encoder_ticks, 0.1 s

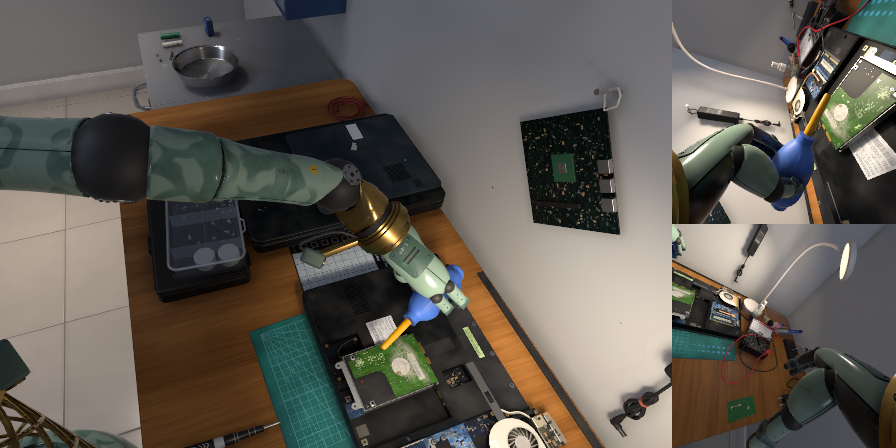R joints 130 -5 56 87 95 56 -91, 446 44 204, 0 0 -100, 100 0 0, 81, tips 13 -10 103, 18 89 104, 3 90 105. L joints 97 17 -43 48 -68 39 53, 563 426 96, 30 38 -88, -91 40 -14, 21, tips 13 -21 105, 18 -54 105, 4 -55 106. Torso joints 636. Camera 563 80 590, -25 61 -76, 91 42 4
3526,1994,2685,3036,3133,2685,1014,81,13,-10,103,18,89,104,3,90,105,3155,2239,1560,2596,1273,2492,2655,21,13,-21,105,18,-54,105,4,-55,106,636

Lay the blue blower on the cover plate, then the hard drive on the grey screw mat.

3526,1993,2686,3035,3133,2686,1014,81,13,-10,103,18,89,104,3,90,105,3238,2210,1527,2668,1232,2519,2682,7,13,-26,104,18,-51,105,4,-50,104,636
